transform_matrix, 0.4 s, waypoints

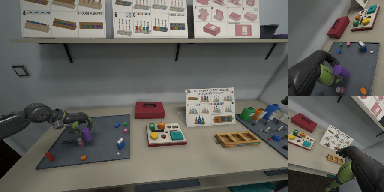R 332 -334 464, -1 0 -100, 100 0 -1, 96, tips 15 -12 123, 21 106 124, 4 106 125, -13 107 122, -28 104 102. L 413 397 174, 1 -3 -100, -91 41 -2, 26, tips 16 -26 124, 23 -68 125, 6 -66 125, -10 -43 56, -22 -42 51. Base. Head 10 30. Camera 110 16 605, 85 15 -50, 17 -99 0
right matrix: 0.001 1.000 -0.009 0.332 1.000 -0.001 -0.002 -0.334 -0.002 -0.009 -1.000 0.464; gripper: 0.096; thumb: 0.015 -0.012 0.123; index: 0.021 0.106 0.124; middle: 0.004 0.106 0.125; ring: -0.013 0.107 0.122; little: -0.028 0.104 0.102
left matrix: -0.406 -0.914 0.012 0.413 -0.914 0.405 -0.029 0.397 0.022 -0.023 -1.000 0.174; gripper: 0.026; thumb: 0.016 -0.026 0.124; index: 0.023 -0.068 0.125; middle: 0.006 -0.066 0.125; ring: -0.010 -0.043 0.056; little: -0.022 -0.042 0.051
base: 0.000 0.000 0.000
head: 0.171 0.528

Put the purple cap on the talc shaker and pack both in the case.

right matrix: 0.001 1.000 -0.009 0.333 1.000 -0.001 -0.001 -0.335 -0.002 -0.009 -1.000 0.464
left matrix: -0.451 -0.892 0.013 0.450 -0.892 0.450 -0.033 0.282 0.024 -0.027 -0.999 0.175; gripper: 0.011; thumb: 0.017 -0.043 0.119; index: 0.022 -0.058 0.123; middle: 0.006 -0.058 0.122; ring: -0.011 -0.043 0.056
